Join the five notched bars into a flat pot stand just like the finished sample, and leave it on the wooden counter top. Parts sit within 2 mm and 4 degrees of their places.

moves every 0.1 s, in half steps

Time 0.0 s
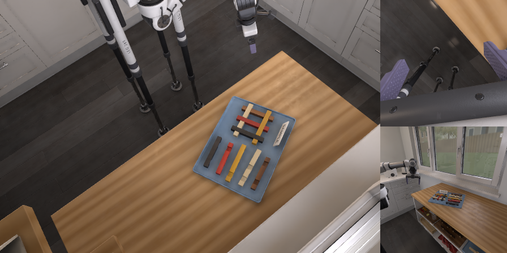C562 R534721460515597517508516402110e512676538

hold
Re507514500
Re517532497
Re525548493
Re522544494
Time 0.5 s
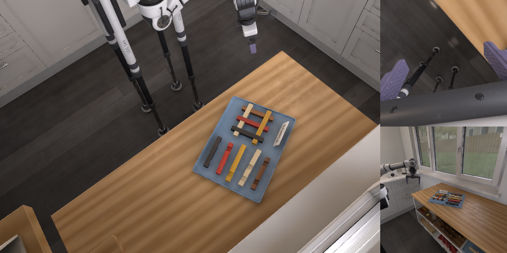C562 R534721460515597517508516402110e515681538

hold
hold
hold
B501501500
B504505500
B509512500
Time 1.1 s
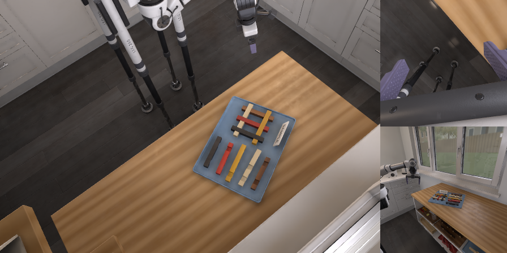C562 R534721460515597517508516402110e517684537

B514520500
B519527500
B523532500
B527536500
B529540500
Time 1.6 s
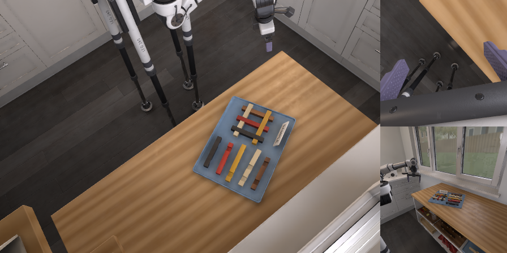C562 R551721460515597517508516402110e533684538

B531543500
B532544500
B532544500
B531543500
B529540500
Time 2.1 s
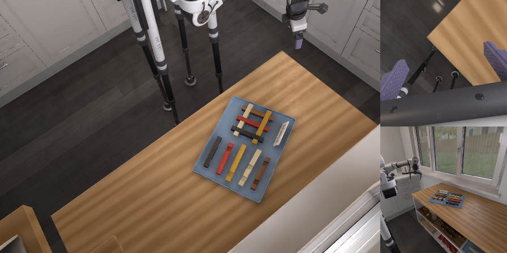C562 R578721460515597517508516402110e560684538

B526536500
B523532500
B519527500
B515520500
B510513500
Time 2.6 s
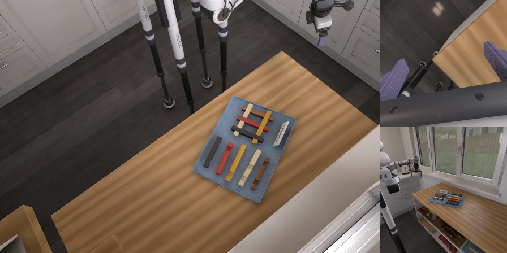C562 R597721461515597517508516402110e579684539

hold
hold
hold
hold
hold
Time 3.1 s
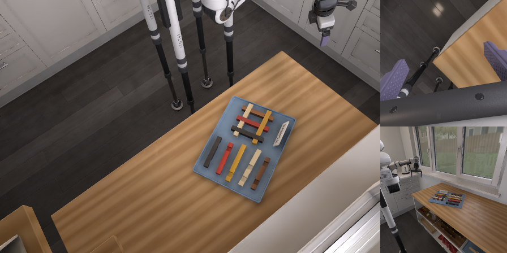C562 R598721461515597517508516402110e581684539

R492506480496510499460e498488496
R482512457491520499460e497480490
R471518437490530497460e506488477
R467522427487534498500
R466522421485538497460
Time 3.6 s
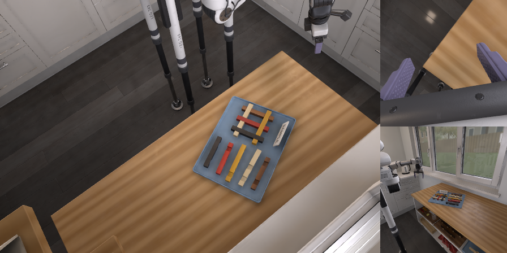C562 R594724450519598508490510401085e582683535

R464522420484538498460
R464522420484538498462
R463522422484536498500
R464522423485538497500
R464522423485538497500
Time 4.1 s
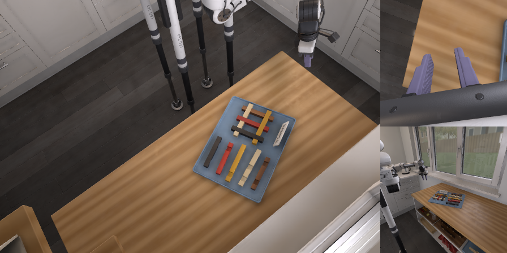C562 R585729432520597490462499407032e588689525

R463522422485538497500
R463522422485536497500
R461520420484538498500
R460520422484538498500
R462522423487538498500
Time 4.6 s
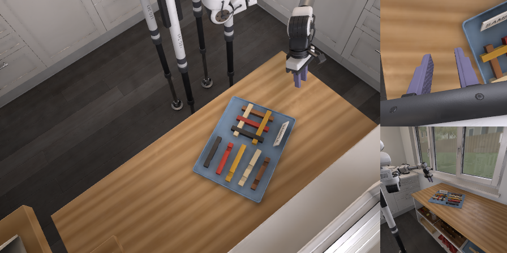C562 R575735410515594470431488428032e592696513

R462522423485536497500e512538449
R462520423484536498500
R462520423484538498500
R462520423485538497500
R459522424485538497500
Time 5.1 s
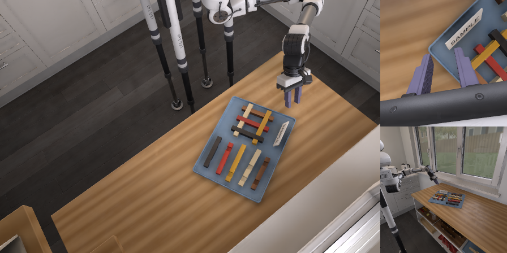C562 R565740391505589455412483456032e595704500

R459522424485536497500
R459520424484536498500
R461520425484538498500
R459520426485538497500
R459520426485536497500
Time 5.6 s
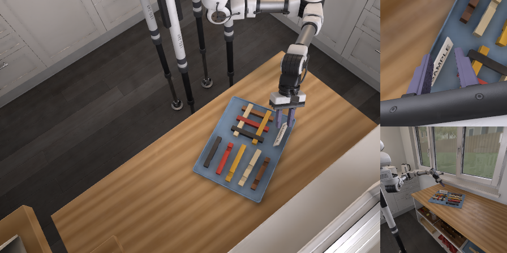C562 R556745374492584446403481485032e594713487

R458520425485536497500
R459522426484538498500
R458520428484538498500
R460520432487536498500
R462518436487536498500
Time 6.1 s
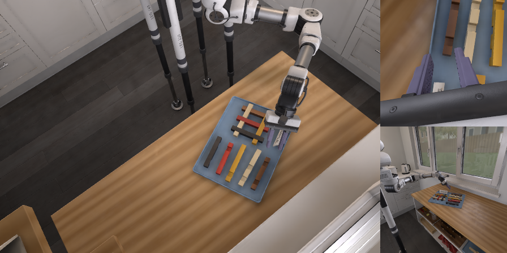C562 R545750355475577441403484520032e590722472

R466524438487534498500
R468530442487530498500
R470534449488524499500
R476534458491520499500
R484526471494514498500
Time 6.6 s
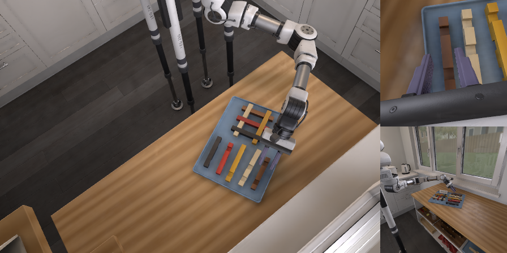C562 R537757341461571442412488545032e584730460

R488518482496510499500
hold
hold
R500500500
hold
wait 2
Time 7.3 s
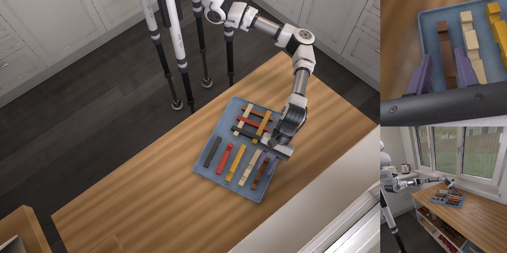C562 R535760337458570442415490551032e583732458

R493520493494502491503
R488538486490502483500
R487538488492500484500
R494520495
R500508500498500499500
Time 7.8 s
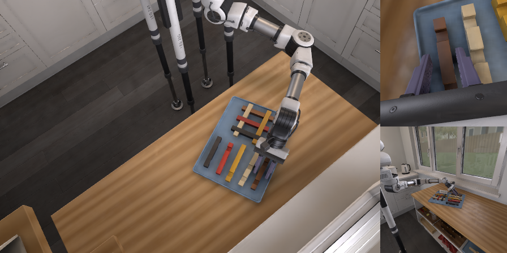C562 R533767335464571439414500552035e582733457

hold
hold
R500498500500500500477
R500500500
hold
hold
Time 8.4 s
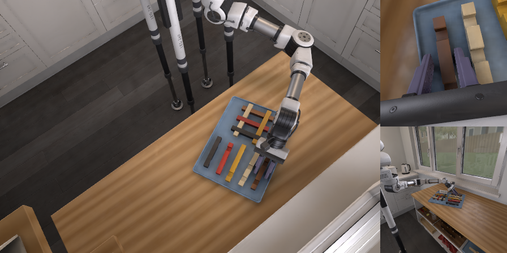C562 R533767336463570439414500552024e582733457

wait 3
R500500500500500500493
hold
hold
R500470500500502500500
R497438500500504500500
R480416503500510500500
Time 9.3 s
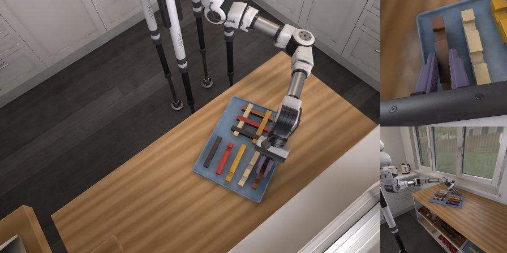C562 R533763335463570439415500552017e583730457

R455424507500516500500
R422452513500518500500
R398480518500518500500
R384500520502516501500
R384502520502516501500
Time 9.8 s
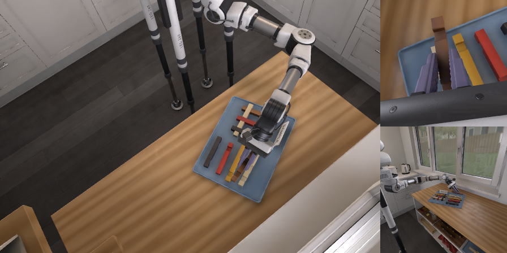C562 R514751339455570445423500564017e580725451

R383502519500516500500
R384500520500516500500e471506462
R384500520500518500500e468504459
R384502520499518502500
R386502519499516502500
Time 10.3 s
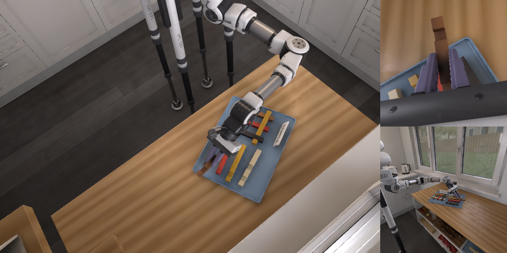C562 R487751344448571452432500574017e572725441

R383502519500516500500
R383500519500516500500
R384500520500516500500
R386500521500516500500
R386502521500516500500
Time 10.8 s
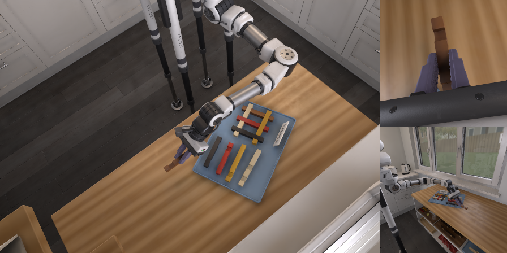C562 R455752349441571461444500583017e560723429

R384502520500516500500
R387508520499516502500
R407532517499516502500
R432560513500512500500
R465570507500508500500
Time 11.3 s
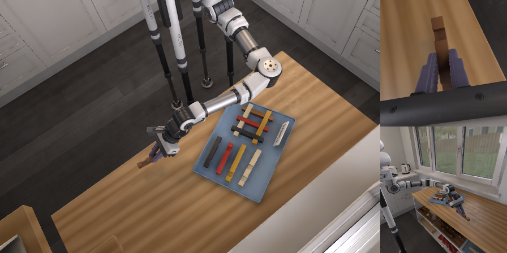C562 R431758354436570469456500590017e545725419

R488562503
R502548501500502500500
R502534501
R500518500
R500506500
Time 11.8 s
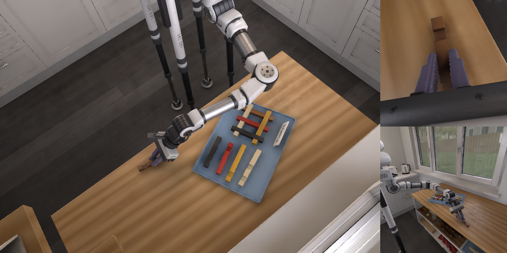C562 R429768354435570470458500591017e543731420

hold
hold
R500506500500500500521
hold
hold
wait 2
